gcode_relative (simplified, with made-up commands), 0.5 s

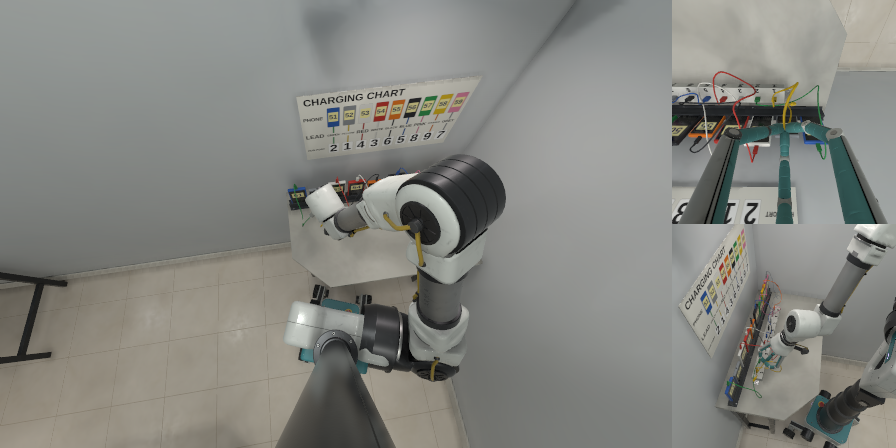R 410 135 238, 36 14 -92, 12 97 19, 0, tips 0 -5 201, 6 5 200, -5 4 201. Base. Camera 35 9 1079, 35 7 -93, 20 -98 0

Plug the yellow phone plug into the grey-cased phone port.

G91 G1 X0.2 Y0.4 Z0.3 A0.0 B0.0 C0.0 S9.8
